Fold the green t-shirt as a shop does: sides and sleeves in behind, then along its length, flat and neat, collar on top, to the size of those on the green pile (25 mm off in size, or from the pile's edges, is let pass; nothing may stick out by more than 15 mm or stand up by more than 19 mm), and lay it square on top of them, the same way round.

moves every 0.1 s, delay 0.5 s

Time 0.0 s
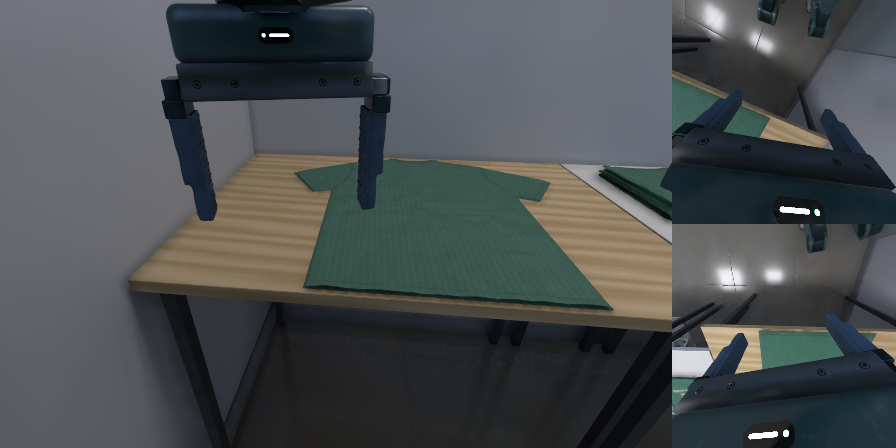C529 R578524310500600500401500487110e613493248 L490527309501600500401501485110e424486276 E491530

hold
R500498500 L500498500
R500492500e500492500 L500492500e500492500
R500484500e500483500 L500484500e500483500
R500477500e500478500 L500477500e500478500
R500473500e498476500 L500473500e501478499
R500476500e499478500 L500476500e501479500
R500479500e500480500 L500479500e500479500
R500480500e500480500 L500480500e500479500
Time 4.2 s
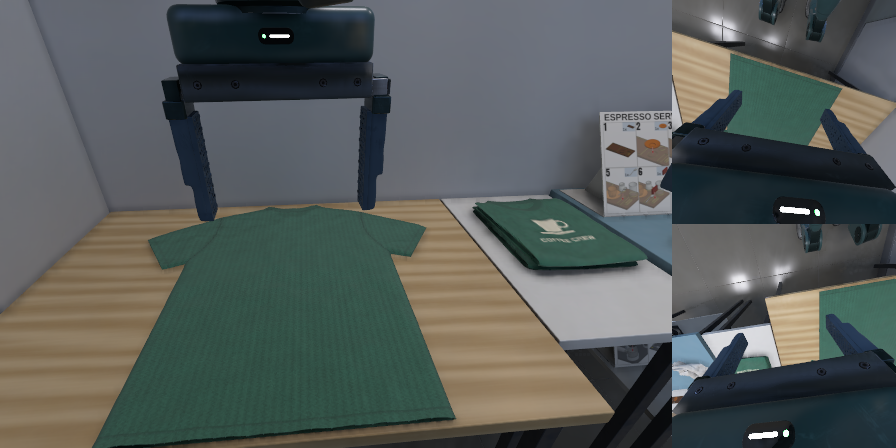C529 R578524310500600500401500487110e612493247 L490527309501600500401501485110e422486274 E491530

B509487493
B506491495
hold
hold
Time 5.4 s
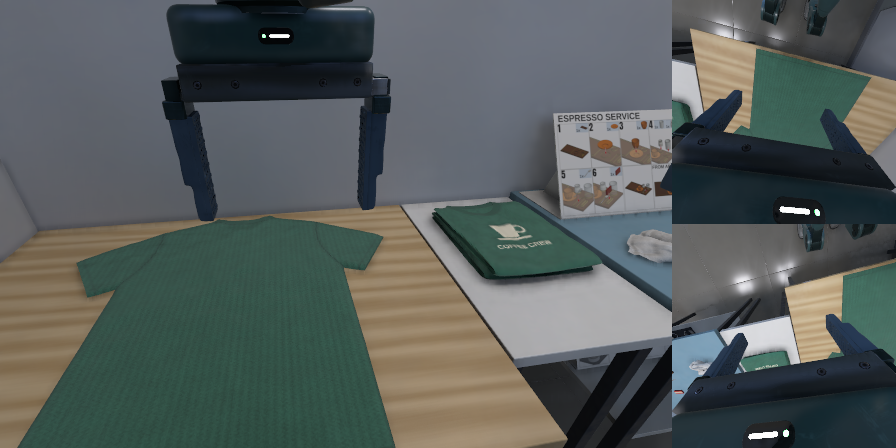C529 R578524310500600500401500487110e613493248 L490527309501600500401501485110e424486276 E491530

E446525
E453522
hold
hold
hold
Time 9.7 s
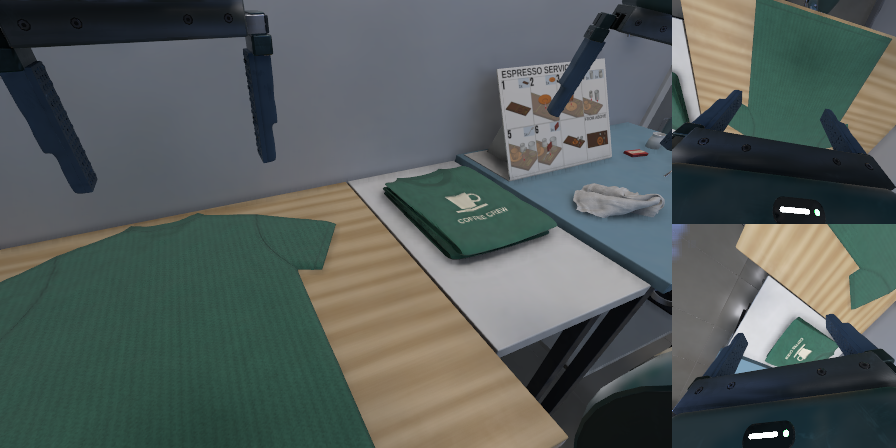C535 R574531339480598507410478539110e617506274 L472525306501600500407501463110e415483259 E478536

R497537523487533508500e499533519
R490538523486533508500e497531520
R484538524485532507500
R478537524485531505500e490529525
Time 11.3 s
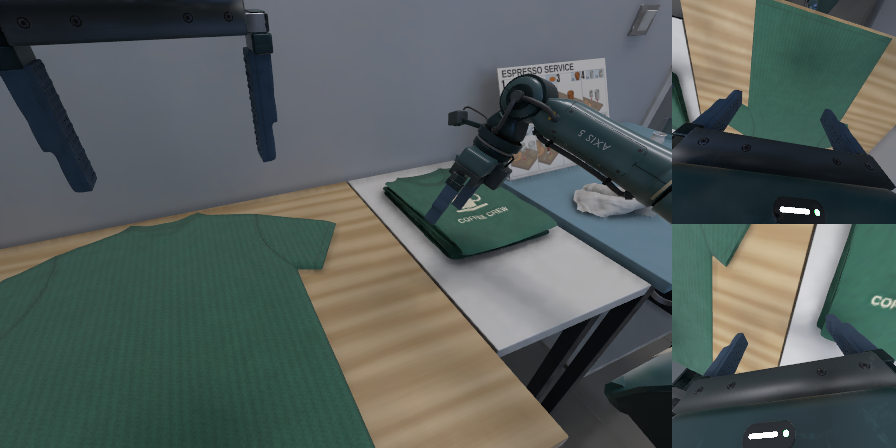C535 R547583377463593504569525568110e604550310 L472525306501600500407501463110e415483258 E478536

R463497514505519494500e467485516
R466495514507518494500e468482513 Le500500500
R469493513508516494500e467481511
R472491513509515495500e469481508
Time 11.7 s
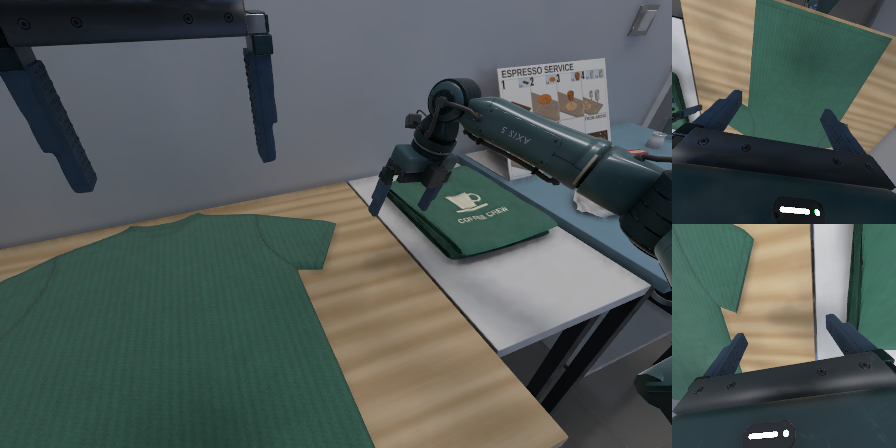C535 R528586385474596510590520539110e590547321 L472525306501600500407501463110e415483258 E478536

R476490513510513496500e473482505
R479489512511511496500e475482503
R482489511510510497500e476483502
R485489510509508498500e479485501
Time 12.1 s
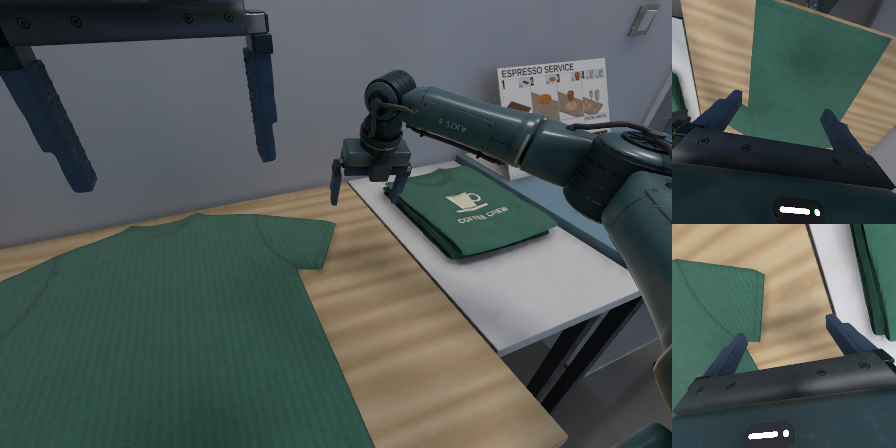C535 R512584391489597522599509513110e575540329 L472525306501600500407501463110e415483258 E478536

R489489508508507499500e484487500
R492491506507505499500
R494493505506503499500
R495495504504502499500
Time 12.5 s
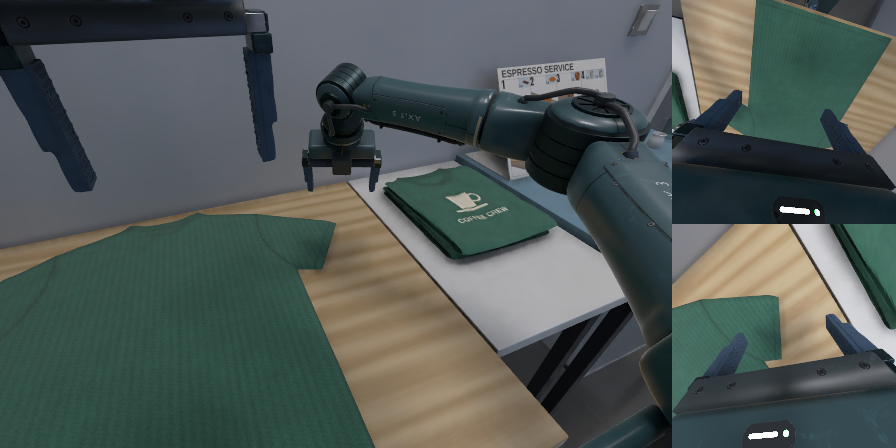C535 R501580397502592539600501493110e560530332 L472525306501600500407501463110e415483258 E478536

hold
hold
R500500500
hold
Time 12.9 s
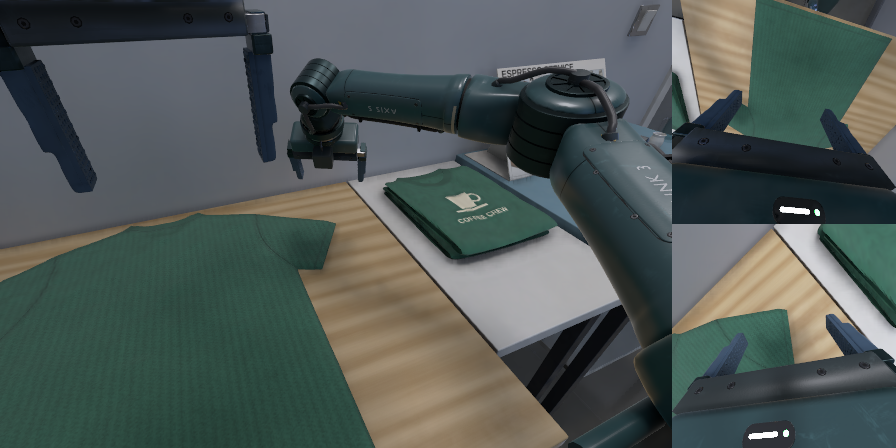C535 R497576400508587548599500484110e554526332 L472525306501600500407501463110e415483258 E478536

hold
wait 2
R500500499
hold
hold
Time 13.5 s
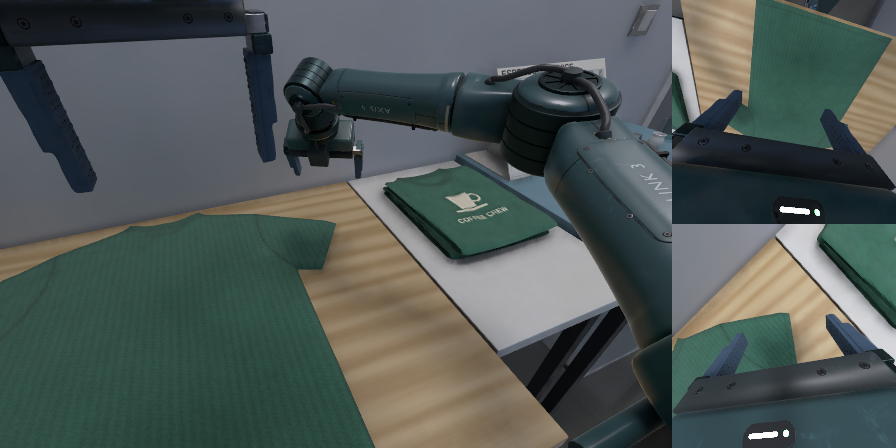C535 R496575401508587549599500484110e553526332 L472525306501600500407501463110e415483258 E478536

R500503501500501500497 L503506499499493500497
R500505502500501500494 L505513498499486500494
R499506502 L506515497499483501500
R499506502500500500497 L506514497498483500497
R499506501 L507514497498483500500
R500506502500500500496 L506515498499483500496
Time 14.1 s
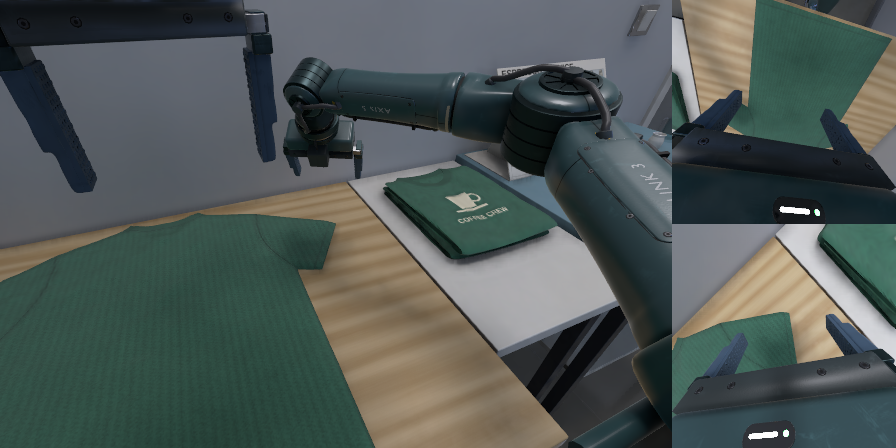C535 R496575401508587549599500484110e553526332 L472525306501600500407501463110e415483258 E478536

R500506502 L506514497499483500500e506496498
R500506502501501500500 L506514497498483500497e507495498
R499506501501501500497 L507514497498483501500
R499506501500500500494 L506514497499483501497
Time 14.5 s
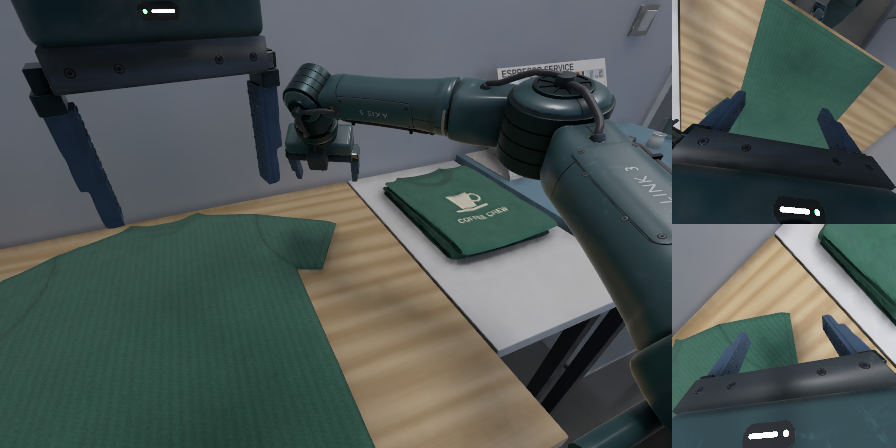C535 R496577402509587549598500483101e552527332 L474531305501600498418499442101e416483259 E478536

R499506502 L506515497499483500500
R499506502500500501497 L506515497499484500497
R500506502 L506514498498484500500
R500506502500501500497 L506514498498483500497
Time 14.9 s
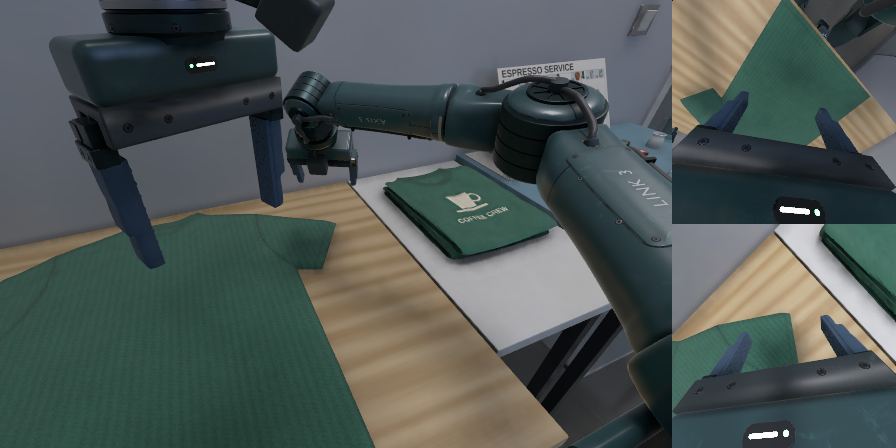C535 R496580402509587549598500482097e552529332 L477537304501600496436497423094e418482259 E478536

R499506502 L506515497499483500500
R499506501500500500497 L506514496499483501497e509496499
R500505501500500500500 L507515496498483501500e511496499
R500505502500500500497 L509516495498484501497
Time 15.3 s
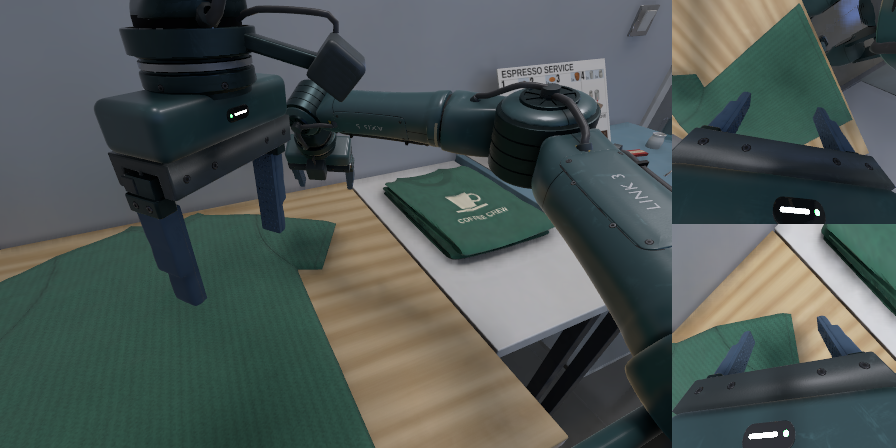C535 R495583403509586549598500482088e551530332 L480544303501600494458495409088e421481259 E478536

R499506502 L508517494498484501500
R499506502500501500497 L508517494498483502497
R499506502 L508517494498483502500
R499506502500500500497 L509516494498483501496
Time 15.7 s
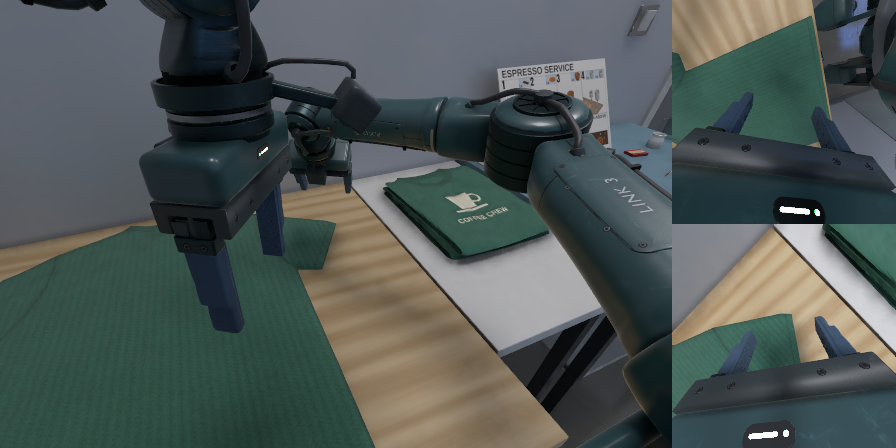C535 R495585404509587549598500481082e550531332 L482550301503600492483493402082e424480259 E478536

R500506502 L508517494498483501500
R500506502500500500496 L508517495499483502500
R499506501 L509516495499484502500e517497500
R499506501500500500497 L509516494498484502494
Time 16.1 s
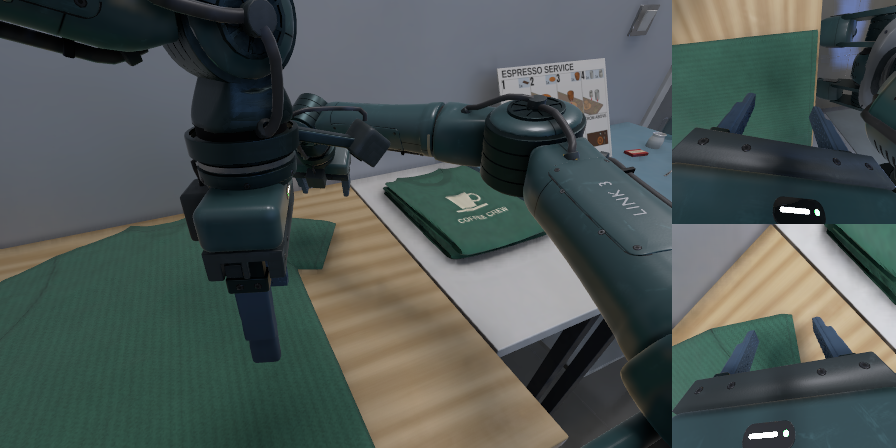C535 R495588405510587549598500481076e549533333 L486557299503599490509489401076e429479260 E478536

R499505502 L508517494498483501500
R499506502500501500497 L508517494498483501497
R499506501 L508516494498483502500
R500506501500500500497 L508517494498483502497
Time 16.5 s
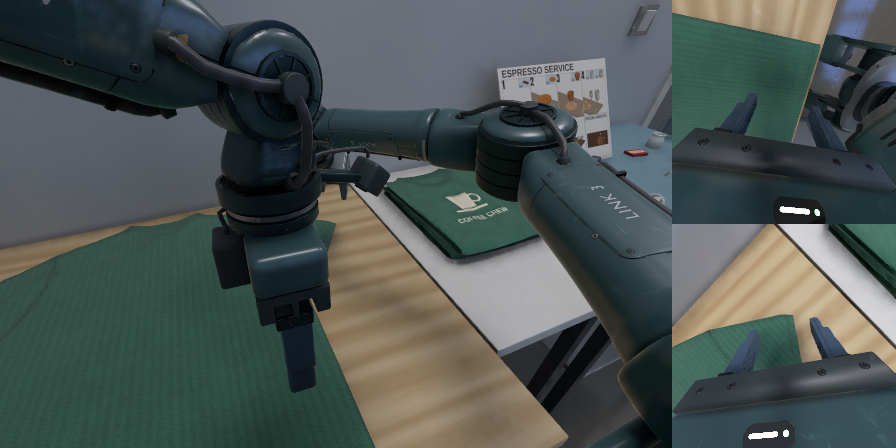C535 R495591406510587549598500480069e548534333 L490565297503599488534487407072e434479261 E478536

R500506502 L508517494498483501500
R499506502 L508516495498484501500e507507507
R499506502 L508515495498484502500e504509510
R499506502500500500495 L508515494498483503495e504509510
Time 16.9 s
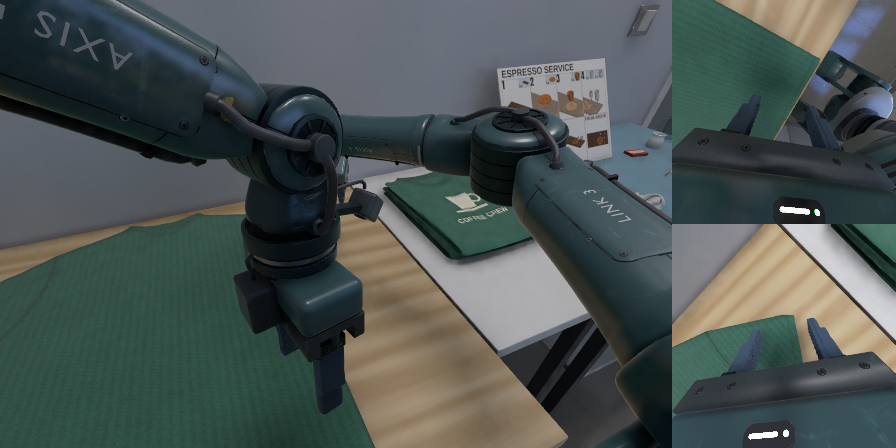C535 R494593406510587549598500480063e546536333 L494572294505599485557485419063e440479262 E478536

R500505502 L508515493498483503500e505508509
R500505501 L507515493498484503500e505509509
R499506501 L507515494498484503500e505509509
R499507502500500500495 L507514494497483503495e505510509
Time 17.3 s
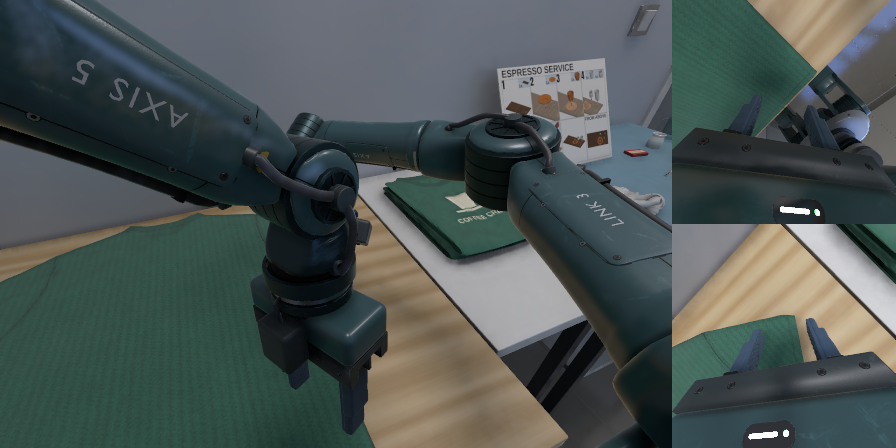C535 R494596407510587549598500480060e545537333 L497580292506598484576485437060e445481264 E478536

R499506502 L508514494497483503500e505510508
R499505502 L508515494498484503500e505510508
R499505502 L507514494498484503500e505510508
R500506501 L506513494498485503500e503510509
